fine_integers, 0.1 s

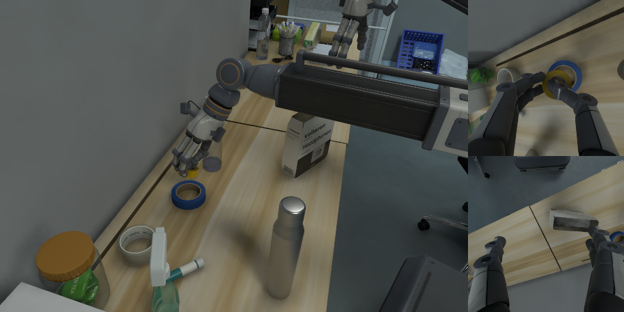R 588 18 304, 0 0 -100, 0 100 0, 126, tips 0 -75 146, 12 74 147, -12 74 147. L 761 427 102, 24 43 -87, 4 -90 -43, 2, tips 0 10 145, 12 -9 146, -12 -9 146. Camera 278 878 628, 48 -64 -60, -78 -62 3
58834,1771,30355,15,-31400,16,12610,0,-7487,14559,1152,7361,14675,-1151,7361,14675,76106,42728,10176,-26743,191,-3417,190,0,1008,14494,1152,-875,14635,-1151,-909,14609

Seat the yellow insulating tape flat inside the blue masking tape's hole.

58822,1740,30359,15,-31407,10,12610,0,-7487,14560,1152,7360,14675,-1151,7360,14675,76132,43005,8100,-26657,186,-2984,0,0,8,14094,1151,25,14335,-1151,-109,14309
